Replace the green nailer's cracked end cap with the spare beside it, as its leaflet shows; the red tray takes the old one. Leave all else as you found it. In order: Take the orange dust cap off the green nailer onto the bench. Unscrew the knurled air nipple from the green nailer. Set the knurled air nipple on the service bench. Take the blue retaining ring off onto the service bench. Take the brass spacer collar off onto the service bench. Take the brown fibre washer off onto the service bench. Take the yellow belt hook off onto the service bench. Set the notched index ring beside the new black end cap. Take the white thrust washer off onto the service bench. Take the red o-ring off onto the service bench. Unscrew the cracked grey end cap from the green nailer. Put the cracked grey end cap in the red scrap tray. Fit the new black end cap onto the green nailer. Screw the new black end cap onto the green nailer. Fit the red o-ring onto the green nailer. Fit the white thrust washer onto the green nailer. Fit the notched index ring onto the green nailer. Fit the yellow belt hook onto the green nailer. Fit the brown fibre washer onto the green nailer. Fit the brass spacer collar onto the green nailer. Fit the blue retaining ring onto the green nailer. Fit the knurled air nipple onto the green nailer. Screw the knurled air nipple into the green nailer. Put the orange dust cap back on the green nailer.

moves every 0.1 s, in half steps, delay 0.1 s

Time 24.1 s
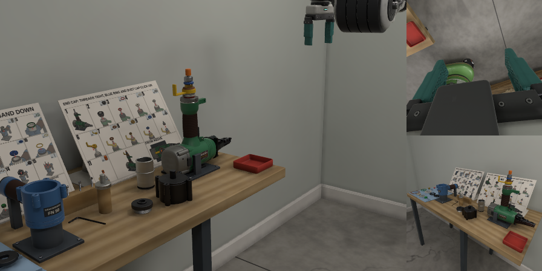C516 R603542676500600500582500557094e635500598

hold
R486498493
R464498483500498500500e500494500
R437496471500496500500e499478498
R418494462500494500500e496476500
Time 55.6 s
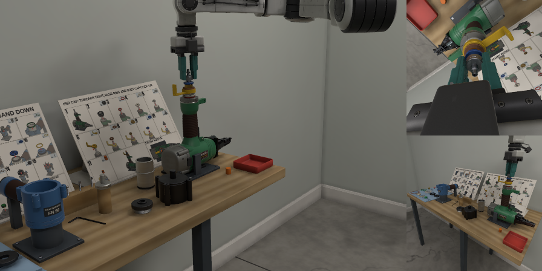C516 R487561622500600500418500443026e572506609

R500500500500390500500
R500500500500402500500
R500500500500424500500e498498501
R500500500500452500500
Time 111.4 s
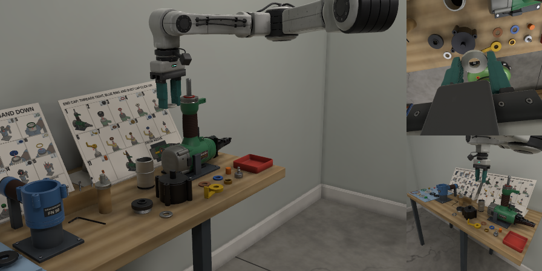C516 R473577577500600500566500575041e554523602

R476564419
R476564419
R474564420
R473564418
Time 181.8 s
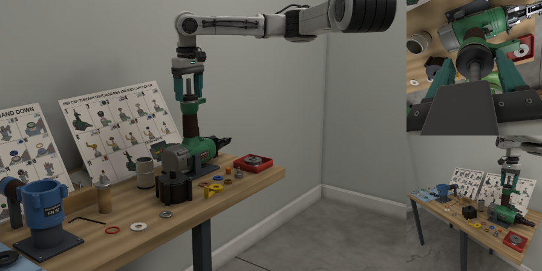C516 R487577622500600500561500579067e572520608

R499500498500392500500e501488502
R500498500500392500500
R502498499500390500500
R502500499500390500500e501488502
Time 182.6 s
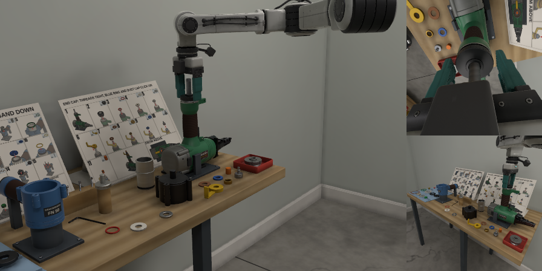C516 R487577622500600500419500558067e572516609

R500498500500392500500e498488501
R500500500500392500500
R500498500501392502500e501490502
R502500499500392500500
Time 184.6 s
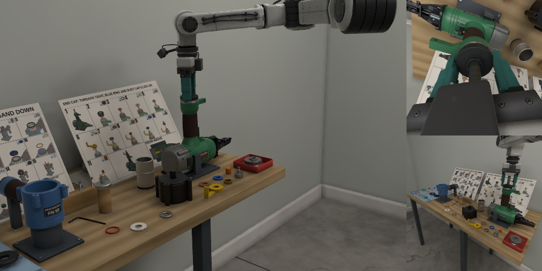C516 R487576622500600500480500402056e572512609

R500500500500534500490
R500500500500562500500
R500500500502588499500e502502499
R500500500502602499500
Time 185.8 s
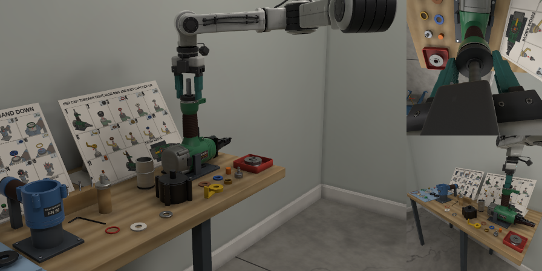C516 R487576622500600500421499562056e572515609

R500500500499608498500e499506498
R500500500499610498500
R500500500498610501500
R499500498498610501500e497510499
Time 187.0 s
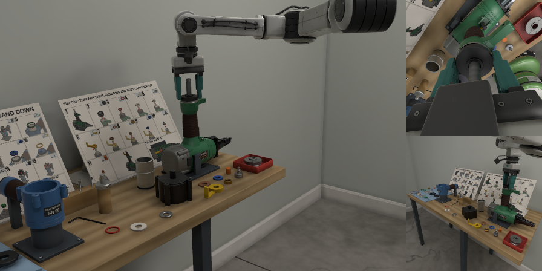C516 R487577622501600500600499506056e572523608

R500500500500610500500
R500500500500610500500e498514496
R500500500500608500500
R500500500500596500500e503514497
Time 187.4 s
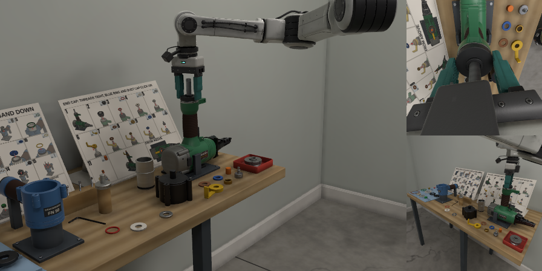C516 R487577622500600500573500432056e571526607

R500500500500576500500
R500500500500548500500
R500500500500522500500
hold
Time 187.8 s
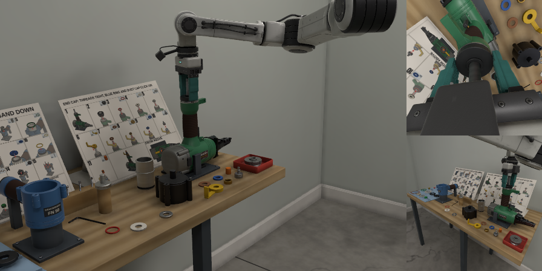C516 R487577622500600500542500409056e571528606

hold
hold
hold
R500500500500500500514
R500500500500500500511
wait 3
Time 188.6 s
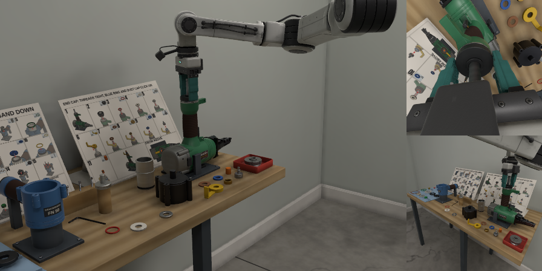C516 R487577622500600500541500409065e571528606

hold
R502498499500488500500
R502498499500466500500
R500498500500438500500e503486503
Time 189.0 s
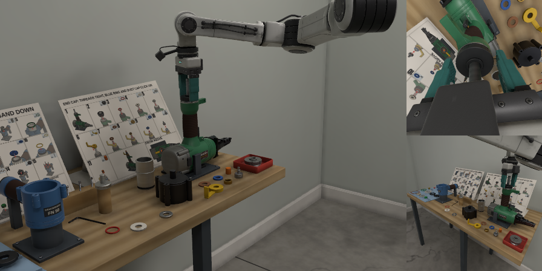C516 R487577622500600500547500412067e571528606

R500500500500412500500
R500498500500398500500e504480505
R499500498500392500500
R500498500501392502500e504482505
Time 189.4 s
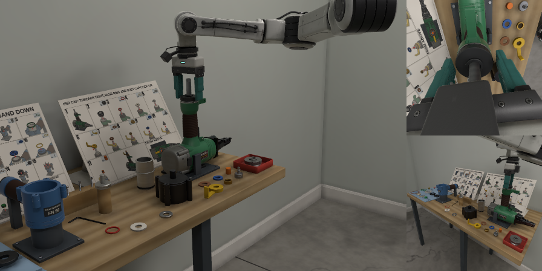C516 R487577622500600500591500459067e571524607

R500498500500392500500
R502498499500390500500
R499500498500390500500e499486503
R500500500500392500500
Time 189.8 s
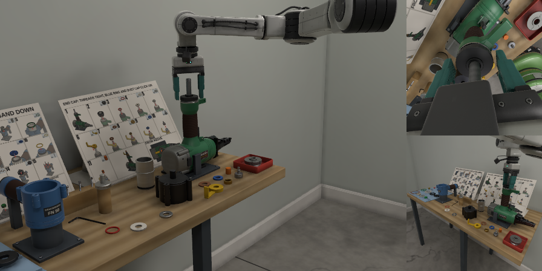C516 R487577622500600500593500538067e572521608

R500498500500392500500e499484503
R500500500500390500500
R500498500500390500500e501486502
R500500500500392500500
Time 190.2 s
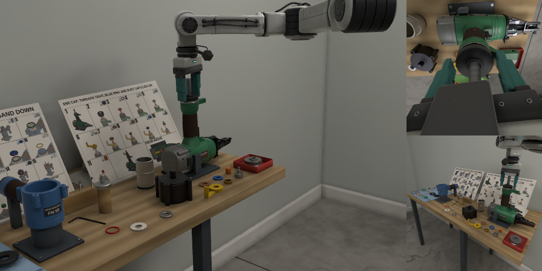C516 R487577622500600500536500593067e572518608

R502498499500392500500e501488502
R502500499500390500500
R500498500500390500500e503490501
R499500498500392500500
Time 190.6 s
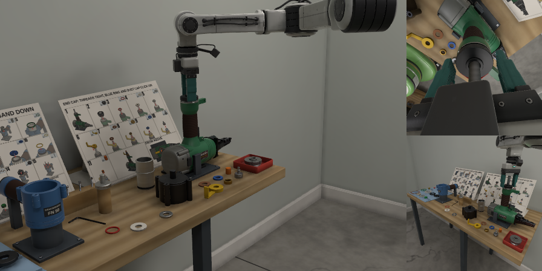C516 R487577622500600500458500591067e572516608

R499498498500392500500e496486502
R500498500500392500500
R500498500500390500500
R500500500500390500500e500496500
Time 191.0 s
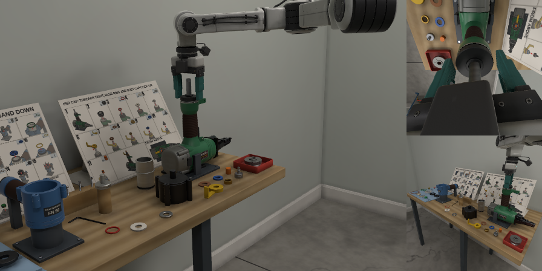C516 R487577622500600500406500533067e572515609

R500500500500392500500
R500500500500392500500e498490501
R502500499500390500500
R500498500500390500500e504492500
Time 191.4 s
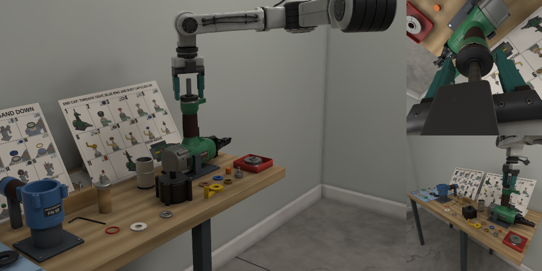C516 R487577622500600500411500454067e572513609

R500498500500392500500
R500498500500404500500e498490501
R500500500498424501500
R500500500498452501500
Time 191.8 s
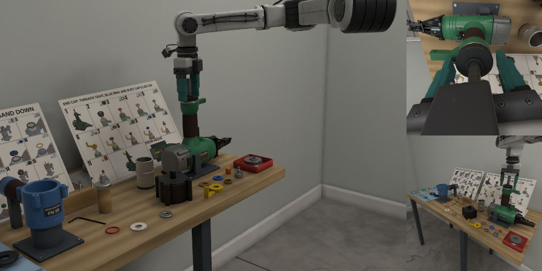C516 R487577622500600500466500406067e572512609

R500500500500480500500
R502498499
hold
R500500500500500500460
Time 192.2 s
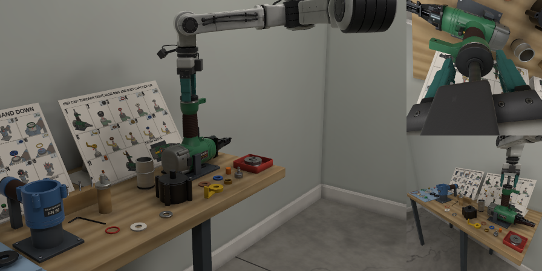C516 R487577622500600500480500402067e572512609

R500500500500500500460
R499500498500500500460
hold
R500498500500500500460
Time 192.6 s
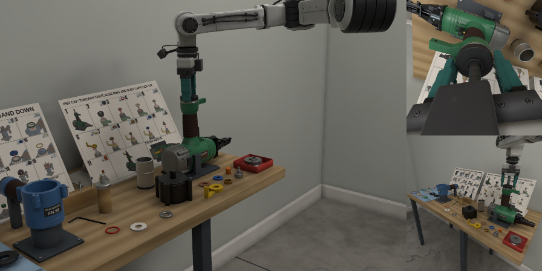C516 R487577622500600500480500402057e572512609

R500498500500500500490
R500498500500512500490
R500498500500534500490
R500498500500562500500e500500500
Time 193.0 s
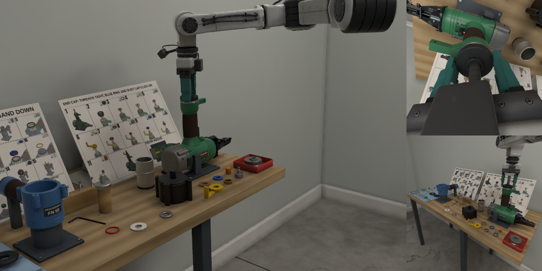C516 R487577622500600500469500405057e572512609

R500498500500588500500
R500498500500602500500e500500500
R500498500500608500500
R500498500500610500500
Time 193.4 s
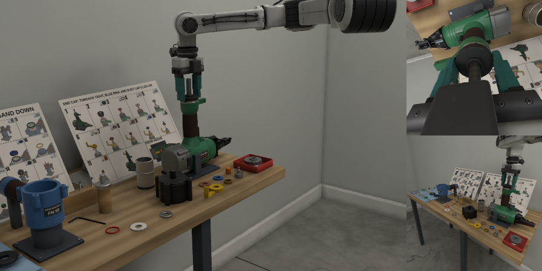C516 R487577622500600500414500448057e572513609

R500498500500610500500e502508499
R500498500500608500500
R500498500500608500500e500504500
R500498500500610500500
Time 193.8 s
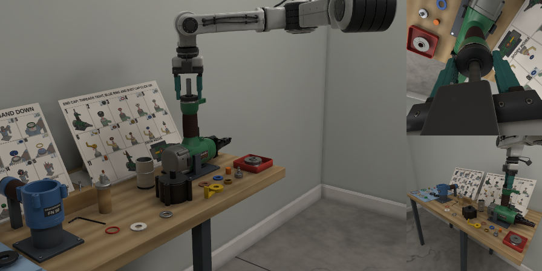C516 R487577622500600500403500526057e572515609

R500498500500610500500e500502500
R500498500500608500500
R500498500500608500500
R500498500500610500500e497510499
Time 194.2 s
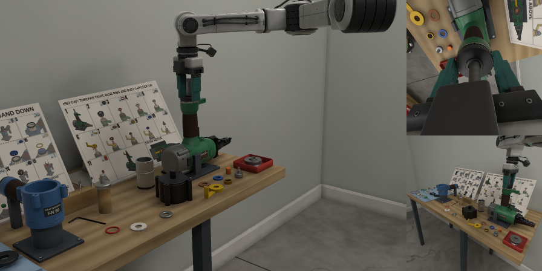C516 R487577622500600500461500592057e572517609

R500498500500610500500
R500498500500608500500e496504500
R500498500500608500500
R500498500500610500500
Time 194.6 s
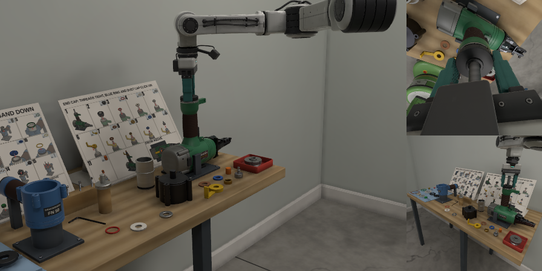C516 R487577622500600500530500595057e572518608

R500498500500610500500e497508499
R500498500500610500500
R500498500500608500500
R500498500500608500500e501512497
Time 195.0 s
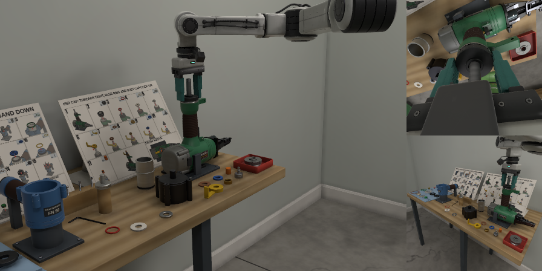C516 R487577622500600500590500544057e572521608

R500498500500610500500
R500498500500610500500
R500498500500610500500e497512497
R500498500500608500500
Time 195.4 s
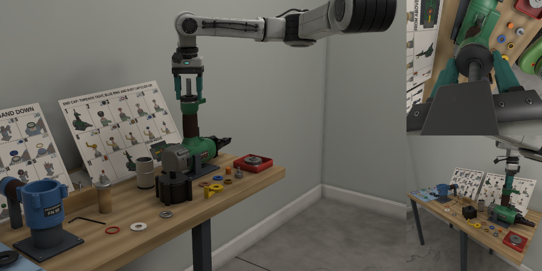C516 R487577622500600500594500465057e572524607

R500498500500608500500e498514496
R500498500500598500500
R500498500500576500500
R500498500500548500500e499506498
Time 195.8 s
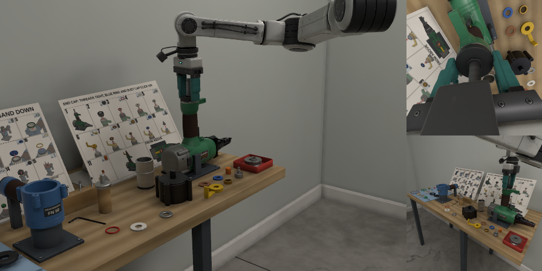C516 R487577622500600500550500413057e571528606

R500498500500522500500
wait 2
R500498500500500500514
R500498500500500500510
hold
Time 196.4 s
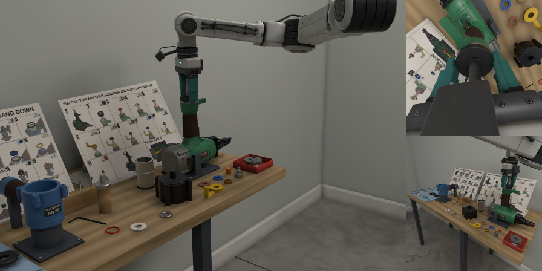C516 R487577622500600500541500409057e571528606

hold
hold
hold
R502500499500496500500
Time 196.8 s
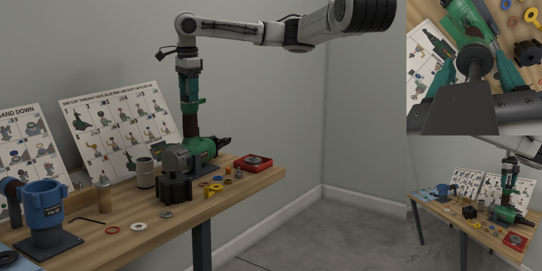C516 R487577622500600500541500409067e571528606

R502500499500476500500
R502500499500454500500
R499500498500426500500e502484504
R499500498498402501500
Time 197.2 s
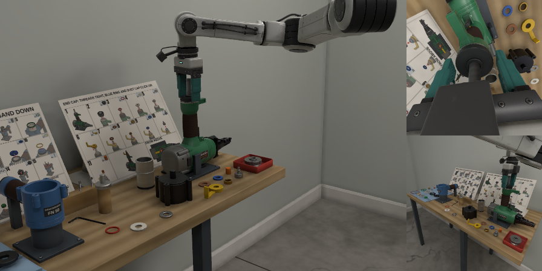C516 R487577622500600500575500434067e571526607

R500498500500392500500e502478505
R500498500500392500500
R500498500500392500500
R500500500500390500500e503484503
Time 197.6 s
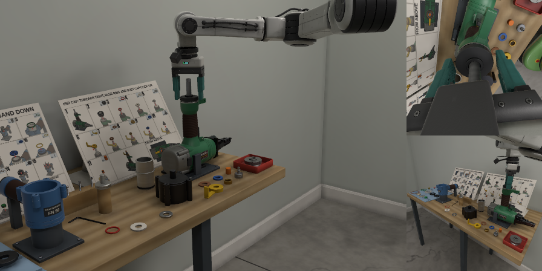C516 R487577622500600500600500508067e572523607

R500500500500390500500
R500498500500392500500
R500498500500392500500e499486503
R502498499500390500500
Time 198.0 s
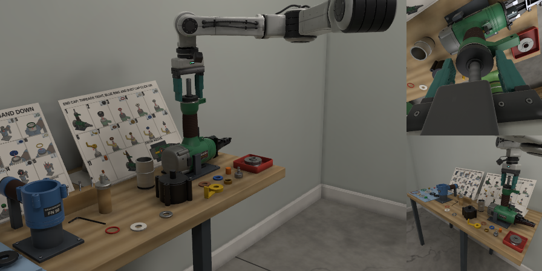C516 R487577622500600500570500571067e572520608

R502498499500390500500e499486503
R500500500500392500500
R500498500500392500500e501486502
R499500498500390500500
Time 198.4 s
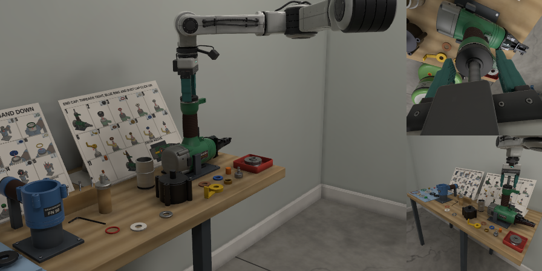C516 R487577622500600500497500600067e572517608

R499500498500390500500
R500500500500392500500e496488502
R500498500500392500500
R500498500500390500500
